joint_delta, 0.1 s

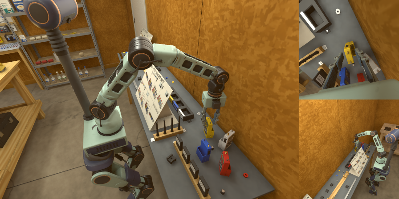R joints 34 35 23 88 -16 60 -80, 547 -170 955, 0 -1 -100, 96 -30 0, 46. Torso joints 330. Base. Camera 114 -658 1590, 18 77 -61, 95 -30 -9

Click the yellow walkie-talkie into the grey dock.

R504502502501504497496460 B500500500
